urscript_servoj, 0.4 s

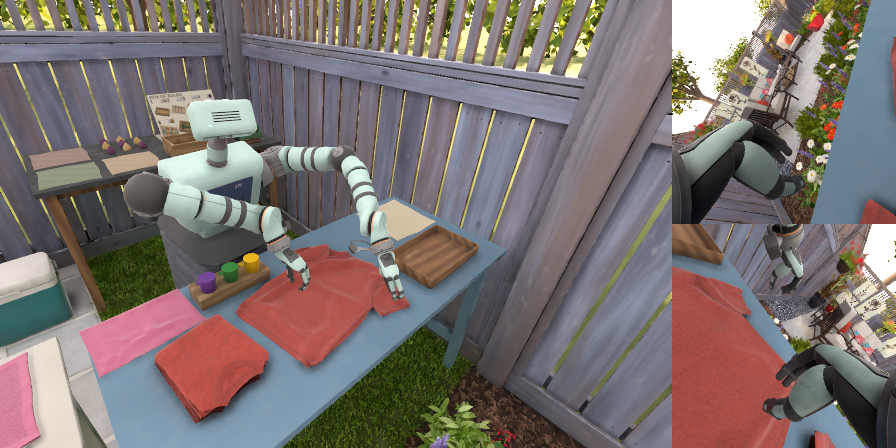R joints 132 50 -111 113 86 -65 113, 552 -50 124, 0 0 -100, 99 11 0, 27, tips 13 20 105, 18 59 105, 4 59 106. L joints 120 42 -117 64 99 -24 29, 773 112 124, 30 8 -95, -82 53 -21, 27, tips 13 -19 104, 18 -59 105, 3 -59 105. Torso joints 130. Base. Camera 1099 -522 775, -56 64 -53, 73 68 4
servoj([2.3109, 0.8733, -1.9385, 1.9738, 1.5089, -1.1370, 1.9697]) # right
rq_move(169) # right
set_thumb([0.013, 0.020, 0.105]) # right
set_index([0.018, 0.059, 0.105]) # right
set_middle([0.004, 0.059, 0.106]) # right
servoj([2.0965, 0.7379, -2.0495, 1.1126, 1.7304, -0.4160, 0.5082]) # left
rq_move(169) # left
set_thumb([0.013, -0.019, 0.104]) # left
set_index([0.018, -0.059, 0.105]) # left
set_middle([0.003, -0.059, 0.105]) # left
set_torso([0.130])
set_base([0.000, 0.000, 0.0000])

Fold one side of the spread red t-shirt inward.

servoj([2.3126, 0.8734, -1.9384, 1.9766, 1.5081, -1.1384, 1.9731]) # right
set_thumb([0.013, 0.019, 0.104]) # right
set_middle([0.004, 0.060, 0.105]) # right
servoj([2.0995, 0.7397, -2.0524, 1.1170, 1.7264, -0.4149, 0.5138]) # left
rq_move(170) # left
set_thumb([0.013, -0.020, 0.104]) # left
set_middle([0.003, -0.059, 0.106]) # left
set_base([0.010, -0.028, 0.1008])
